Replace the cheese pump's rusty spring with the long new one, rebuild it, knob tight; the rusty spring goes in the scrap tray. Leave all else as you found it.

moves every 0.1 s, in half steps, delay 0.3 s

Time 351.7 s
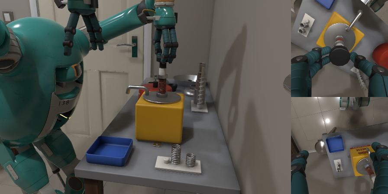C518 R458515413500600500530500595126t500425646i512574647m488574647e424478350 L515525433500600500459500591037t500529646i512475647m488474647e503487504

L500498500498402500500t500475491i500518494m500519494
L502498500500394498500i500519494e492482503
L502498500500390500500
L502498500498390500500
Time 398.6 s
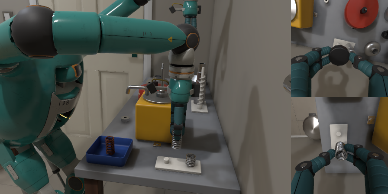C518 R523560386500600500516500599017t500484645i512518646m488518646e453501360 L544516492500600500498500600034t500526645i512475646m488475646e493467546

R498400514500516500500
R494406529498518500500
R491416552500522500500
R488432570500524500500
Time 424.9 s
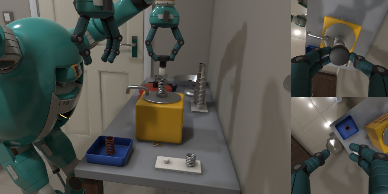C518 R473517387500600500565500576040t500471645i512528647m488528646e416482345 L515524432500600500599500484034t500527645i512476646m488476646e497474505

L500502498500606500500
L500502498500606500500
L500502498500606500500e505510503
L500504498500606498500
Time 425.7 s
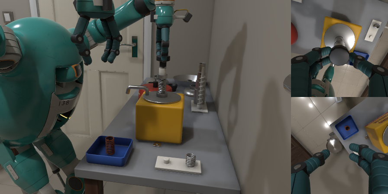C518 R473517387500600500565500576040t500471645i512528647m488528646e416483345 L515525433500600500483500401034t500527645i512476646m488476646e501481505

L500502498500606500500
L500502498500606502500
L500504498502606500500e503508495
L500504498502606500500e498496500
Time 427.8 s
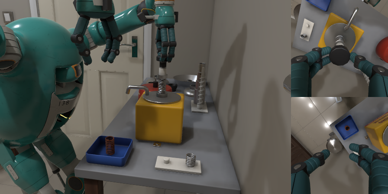C518 R473517387500600500565500576040t500471645i512528647m488528646e416483345 L515525433500600500473500596037t500529645i512475646m488475646e503487503

L498498500500410500500
L498500500498396500500
L500500500498390500500t500499500i500499500m500498500e493482509
L502500502498390500500i500498500
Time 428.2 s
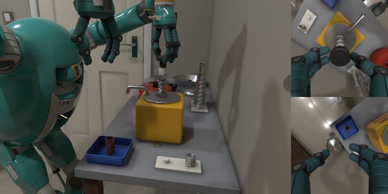C518 R473517387500600500565500576040t500471645i512528647m488528646e416483345 L515525432500600500440500580043t500532645i512472646m488472646e503486503

L502498502498390498500t500499500
L500500500500390500500t500501500
L500498500498390500500t500501500
L500500500498392500500
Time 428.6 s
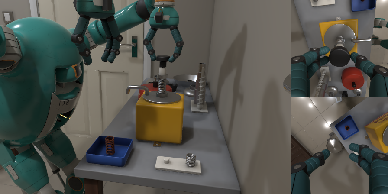C518 R473517387500600500565500576040t500471645i512528647m488528646e416483345 L515525432500600500401500511043t500531645i512471646m488470646e502483504

L500500500498390500500
L500500500500390500500e490482501
L500500500500392500500
L500500500498390500500
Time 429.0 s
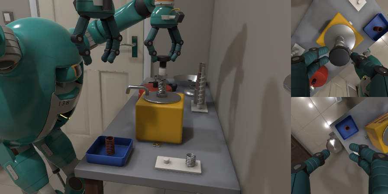C518 R473517387500600500565500576040t500471645i512528647m488528646e416483345 L515525432500600500424500434045t500532645i512470646m488470646e501481505

L500500500498390500500
L500500500500390500500
L500500500500390500500e486478500
L500498500498390500500
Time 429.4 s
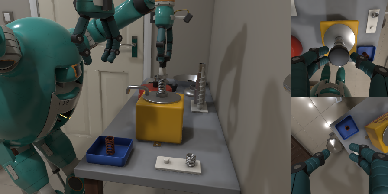C518 R473517387500600500565500576040t500471645i512528647m488528646e416482345 L515525432500600500496500400045t500532645i512470646m488470646e499477505

L500498500498392498500
L500500500500390500500
L500500500498390500500
L500500500498390500500
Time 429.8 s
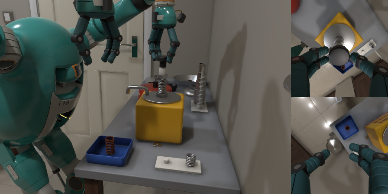C518 R473517387500600500565500576040t500471645i512528647m488528646e416483345 L515525432500600500571500429045t500532645i512470646m488470646e496473505

L500500500500392500500
L500500500500392500500e481478495
L500500500498390500500
L500498500498390500500
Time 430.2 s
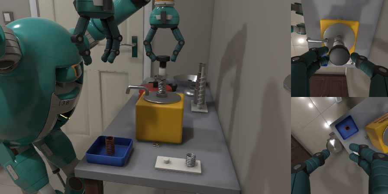C518 R474517387500600500565500576040t500471645i512528647m488528646e416483345 L515525432500600500600500504045t500532645i512470646m488470646e494469504

L500500500498390500500
L500500500498390500500
L500500502500390500500
L500498500500398500500e476480489
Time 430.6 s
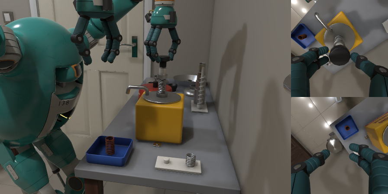C518 R473517387500600500565500576040t500471645i512528647m488528646e416482345 L515525432500600500565500576045t500532645i512470646m488470646e490465504

L500500500498438500500
L500500500498478500500
hold
hold
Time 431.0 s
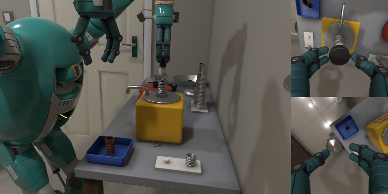C518 R473517387500600500565500576040t500471645i512528647m488528646e416483345 L515525432500600500495500600045t500532645i512470646m488470646e486461502

L500500500500504500500t500496500i500503500m500504500
L500500500500508500500t500492500i500507500m500507500
L500500500500510500500t500494499i500504500m500504500
L500500500500516500500t500486496i500509498m500509498
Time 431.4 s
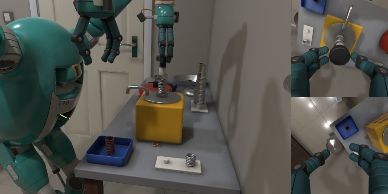C518 R474517387500600500565500576040t500471645i512528647m488528646e416483345 L515525432500600500491500600045t500532645i512470646m488470646e486461502

L500500498502532500500t500478491i500515495m500515495
L500500498502554500500t500477491i500516495m500516495
L500500498500580500500t500475491i500518495m500518495
L500500498500598500500m500518495
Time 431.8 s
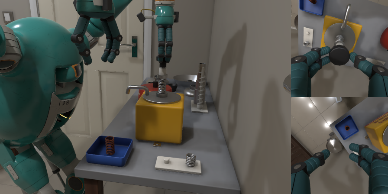C518 R473517387500600500565500576040t500471645i512528647m488528646e416483345 L515525433500600500502500600036t500527645i512474646m488475646e487462503

L500500498502608500500
L500500498502610500500
L500500498502610500500e512516502
L500500498502610500500
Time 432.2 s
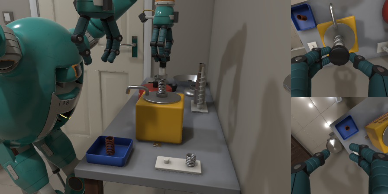C518 R474517387500600500565500576040t500471645i512528647m488528646e416482345 L515525433500600500560500580034t500527645i512475646m488476646e491466504

L498500498502612500500
L498500498500612500500
L498500500500610500500
L498500500502610500500
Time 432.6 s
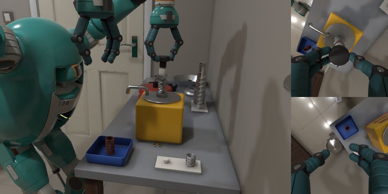C518 R473517387500600500565500576040t500471645i512528647m488528646e416483345 L515525432500600500599500510034t500527645i512475646m488476646e494470505

L500500498502610498500e508512499
L500500500502610498500
L500500500500610500500
L500500500500610500500
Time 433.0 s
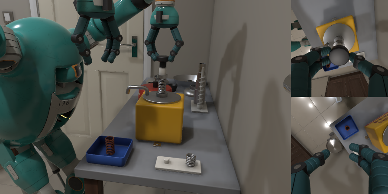C518 R474517387500600500565500576040t500471645i512528647m488528646e416483345 L515525432499600500575501434034t500526645i512475646m488476646e497474505

L500500500502610500500
L500500500502610500500
L500500500500610500500e506510501
L500500500500610500500
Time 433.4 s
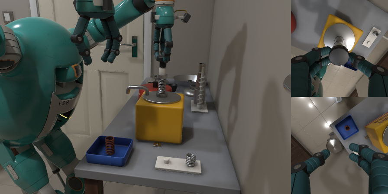C518 R474517387500600500565500576040t500471645i512528647m488528646e416482345 L515525432500600500512500401034t500526645i512475646m488475646e499477505

L500500500500610500500
L502500500502610500500
L502500500502610500500
L502500498500610500500
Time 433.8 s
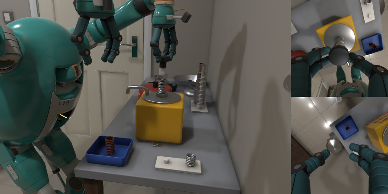C518 R473517387500600500565500576040t500471645i512528647m488528646e416482345 L515525432500600500428500430034t500526645i512475646m488475646e501481505

L502500498500610500500e504508497
L502500498502610500500
L502500498502612500500
L502500498500610500500
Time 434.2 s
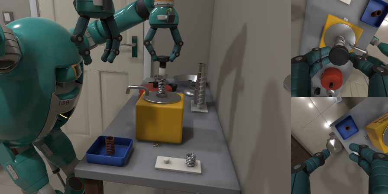C518 R473517387500600500565500576040t500471645i512528647m488528646e416482345 L515525433500600500400500505034t500526645i512475646m488475646e502484504

L500500498500610500500
L499502496502602500500
L499500496502564500500
L499500496500524500500
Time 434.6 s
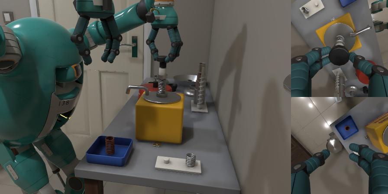C518 R473517387500600500565500576040t500471645i512528647m488528646e416483345 L515525433500600500436500577034t500526645i512475646m488476646e503487504

hold
hold
L499500496500496500500t500481494i500513496m500514496
L499500496500492500500t500494498i500505499m500505499
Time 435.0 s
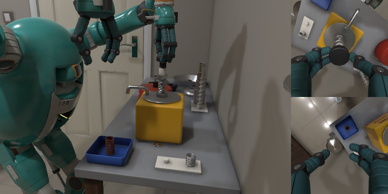C518 R474517387500600500565500576040t500471645i512528647m488528646e416483345 L515525433500600500470500596034t500527645i512475646m488476646e504488503

L499500496500488500500t500501500i500499500m500499500
L500502498500482500500t500502500i500498500m500498500
L500502498500458500500t500502500i500496500m500496500e496492503
L500500498498432500500t500502500i500496500
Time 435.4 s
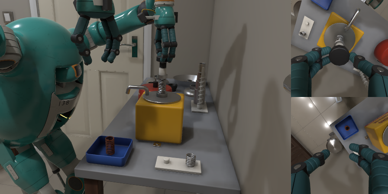C518 R473517387500600500565500576040t500471645i512528647m488528646e416483345 L515525433500600500467500595036t500528645i512475646m488476646e504488503

L500498500498410500500
L500500500498396500500
L500500500498392500500m500498500
L500500502498392500500i500499500e495484507
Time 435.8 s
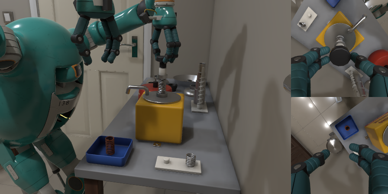C518 R473517387500600500565500576040t500471645i512528647m488528646e416483345 L515525432500600500435500576043t500531646i512472646m488472646e503486504

L500500500498392500500
L500500500500392500500
L500502500500392500500
L500500500498392500500
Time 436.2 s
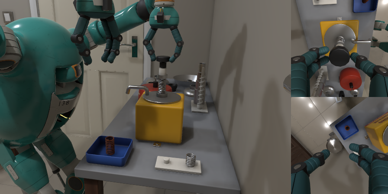C518 R474517387500600500565500576040t500471645i512528647m488528646e416482345 L515525432500600500400500505044t500531645i512470646m488470646e502483504

L500500500498392500500e493484505
L500500500498392500500
L500498500498390500500
L500500500500390500500
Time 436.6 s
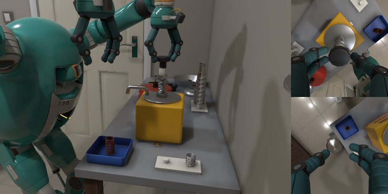C518 R474517387500600500565500576040t500471645i512528647m488528646e416482345 L515525432500600500427500431044t500532645i512470646m488470646e501481505

L500500500500392500500e488480500
L500500500498392500500
L500498500498392500500
L500500502500392500500
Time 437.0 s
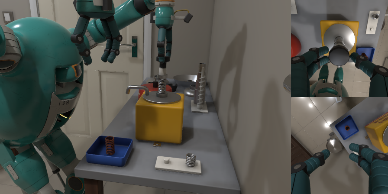C518 R474517387500600500565500576040t500471645i512528647m488528646e416483345 L515525432500600500500500400044t500532645i512470646m488470646e499477505

L500500500500392500500
L500500500498392500500
L500500500498392500500e484476500
L500500500500392500500
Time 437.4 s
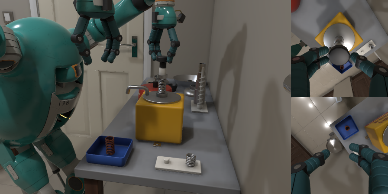C518 R474517387500600500565500576040t500471645i512528647m488528646e416483345 L515525432500600500572500431044t500532645i512470646m488470646e497474505

L500500500500390500500
L500500500498392500500
L500498500498392500500
L500500500500392500500
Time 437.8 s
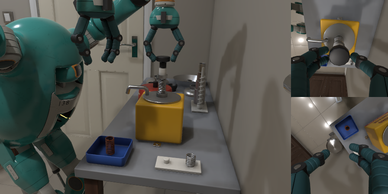C518 R473517387500600500565500576040t500471645i512528647m488528646e416483345 L515525432500600500600500505044t500532645i512470646m488470646e494469504

L500500500500392500500
L500500500498392500500
L500498500498390500500e477478493
L500500500498400500500
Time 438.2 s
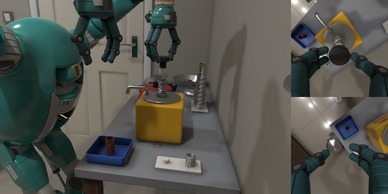C518 R473517387500600500565500576040t500471645i512528647m488528646e416483345 L515525432500600500565500576044t500532645i512470646m488470646e490466503

L500500500500436500500
hold
hold
hold
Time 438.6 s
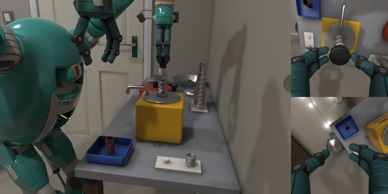C518 R473517387500600500565500576040t500471645i512528647m488528646e416483345 L515525432500600500496500600044t500532645i512470646m488470646e486462502

L500500500500504500500t500496500i500504500m500504500
L500500500500508500500t500492500i500507500m500507500
L500500500500510500500t500493498i500504499m500505499
L500500500500516500500t500486496i500509498m500509498
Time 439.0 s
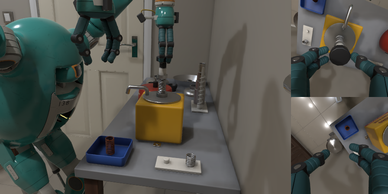C518 R474517387500600500565500576040t500471645i512528647m488528646e416483345 L515525432500600500492500600044t500532645i512470646m488470646e486462502

L500500500500532500500t500478491i500515495m500515495
L500500498500552500500t500477491i500516495m500516495
L500500498500578500500t500475491i500518495m500518495
L500498498500598500500t500476491
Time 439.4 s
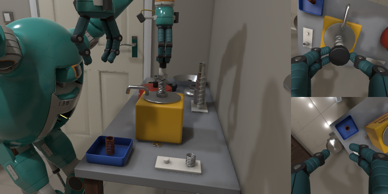C518 R473517387500600500565500576040t500471645i512528647m488528646e416483345 L515525433500600500500500600036t500528645i512474646m488475646e487462502

L500500498502610500500
L500500498502612500500m500518494
L500500498502610500500e512514502
L500500498502610500500
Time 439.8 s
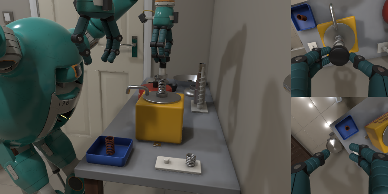C518 R474517387500600500565500576040t500471645i512528647m488528646e416483345 L515525433500600500552500586034t500526645i512475646m488475646e490465504

L500500498502610498500
L500500498500610500500
L500500498502610500500
L498500498502610498500
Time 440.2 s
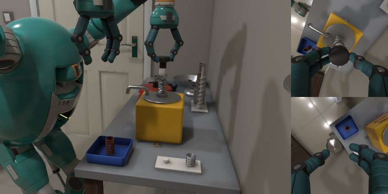C518 R474517387500600500565500576040t500471645i512528647m488528646e416482345 L515525433500600500600500510034t500527645i512476646m488476646e495470505

L498500498500610498500
L498500498500610500500e508512501
L500500498502610500500
L500500500502610500500
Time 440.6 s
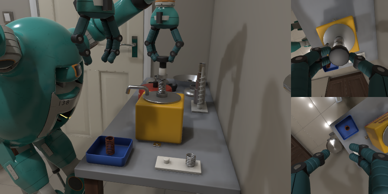C518 R474517387500600500565500576040t500471645i512528647m488528646e416482345 L515525432500600500575500434034t500527645i512476646m488476646e498475505

L500500500500612500500
L500500500500610500500
L500500500500610500500
L500500500502610500500e504510499
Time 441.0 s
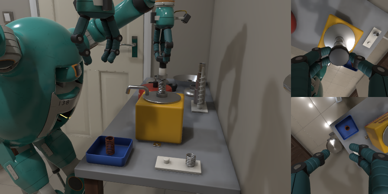C518 R473517387500600500565500576040t500471645i512528647m488528646e416482345 L515525432500600500502500400034t500526645i512475646m488475646e500478505

L500500500502610500500
L500500500500610500500
L500500500500610500500
L500500500502610500500
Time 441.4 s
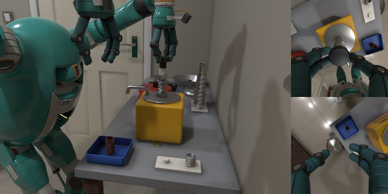C518 R473517387500600500565500576040t500471645i512528647m488528646e416483345 L515525432500600501428500430034t500526645i512475646m488475646e501481504

L500500498502610500500
L502500498502610500500e502508500
L502500498502610500500
L502500498502612500500
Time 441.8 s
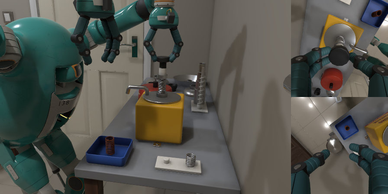C518 R473517387500600500565500576040t500471645i512528647m488528646e416482345 L515525433500600500400500505034t500526645i512476646m488475646e503485504

L502500498500610502500
L500500498500602502500
L500500498500564500500
L499500496500524500500
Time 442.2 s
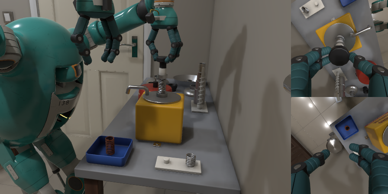C518 R473517387500600500565500576040t500471645i512528647m488528646e416482345 L515525433500600500436500577034t500527645i512476646m488476646e503487504

hold
hold
L500500498500496500500t500482494i500513496m500513496
L500500498500492500500t500494499i500505499m500505499
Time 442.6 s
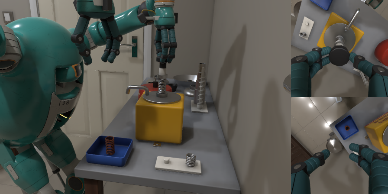C518 R474517387500600500565500576040t500471645i512528647m488528646e416482345 L515525433500600500471500596034t500527645i512476646m488476646e504488504

L499500496500488500500t500501500i500499500m500499500
L500500498500482500500t500502500i500498500m500498500
L500500498500458500500t500502500i500496500m500496500
L500500500500432500500
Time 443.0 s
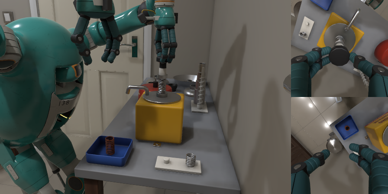C518 R474517387500600500565500576040t500471645i512528647m488528646e416482345 L515525433500600500467500595036t500528645i512476646m488475646e504488503

L500500500500410500500e494484501
L500500500498398500500t500500499
L500500500498392498500i500499500m500499500
L500500500498392500500i500499500
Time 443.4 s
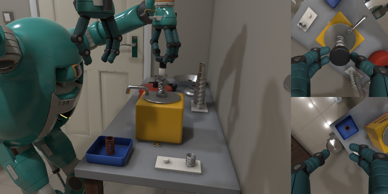C518 R473517387500600500565500576040t500471645i512528647m488528646e416482345 L515525432500600500441500581041t500531645i512472646m488472646e503487503

L500500500498392500500t500500501i500498500m500499500
L500500502500392500500m500499500
L500500500500392500500e490480503
L500500500498392500500t500501500
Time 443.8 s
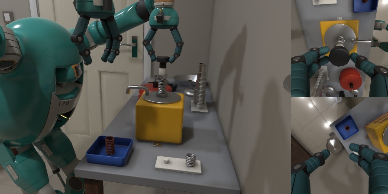C518 R473517387500600500565500576040t500471645i512528647m488528646e416483345 L515525432500600500400500506043t500531644i512471646m488471646e502484504

L500498500498392500500
L500500500498392500500
L500500500500392500500
L500500500500392500500
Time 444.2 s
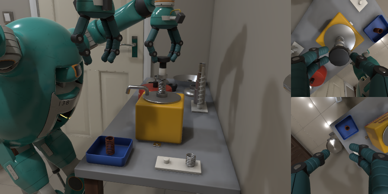C518 R473517387500600500565500576040t500471645i512528647m488528646e416482345 L515525432500600500427500432044t500531645i512470646m488470646e501480505

L500500500498392500500
L500500500498392498500m500499500
L500500500500392500500e486478500
L500500500500390500500
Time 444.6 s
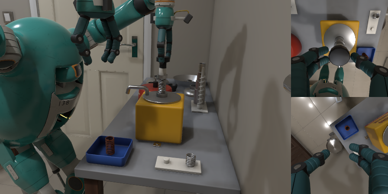C518 R474517387500600500565500576040t500471645i512528647m488528646e416482345 L515525432500600500499500400045t500532645i512470646m488470646e499478505

L500500500498392500500
L500500500498392500500
L500500500498392500500
L500500500500392500500
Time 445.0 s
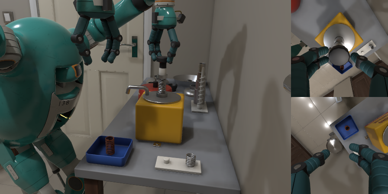C518 R473517387500600500565500576040t500471645i512528647m488528646e416483345 L515525432500600500565500424045t500532645i512470646m488470646e497474505

L500500500500392500500
L500498500498392500500e481476497
L500500500498392500500
L500500500498390500500
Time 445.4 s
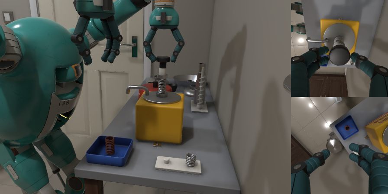C518 R473517387500600500565500576040t500471645i512528647m488528646e416483345 L515526432500600500600500505045t500532645i512470646m488470646e494470505

L500500500500390500500
L500500500500392500500
L500498500498392500500
L500498500498400500500
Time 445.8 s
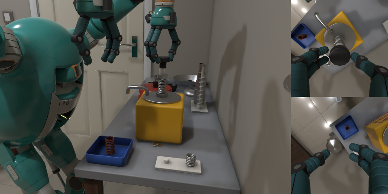C518 R473517387500600500565500576040t500471645i512528647m488528646e416483345 L515525432500600500565500576045t500532645i512470646m488470646e490466504

L500500500500438500500
L500500500500478500500
L500500500500496500500
hold
